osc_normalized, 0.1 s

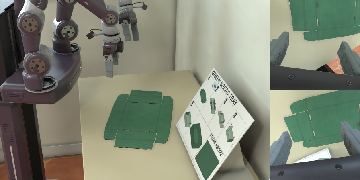R 331 -103 281, -2 6 -100, 2 100 6, 94. L 363 249 279, 23 -37 -90, -24 -92 32, 94. Base. Camera 635 -1638 980, -12 88 -46, 99 13 -1

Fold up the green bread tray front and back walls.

[0.008, 0.045, -0.060, 0.129, 0.024, -0.063, -1.00, 0.050, -0.074, -0.062, -0.029, 0.007, -0.114, -1.00, 0.000, 0.000, 0.000]
